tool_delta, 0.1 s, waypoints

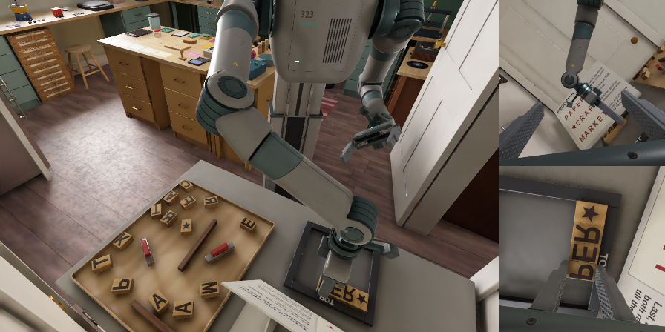R 208 657 303, -1 100 0, -43 0 -90, 44. L 352 471 608, -54 -15 -83, -67 67 32, 128. Base. Camera 1530, 1 66 75, 100 -2 0

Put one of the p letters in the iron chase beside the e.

R501500500501500500512 L499500500 B500500501
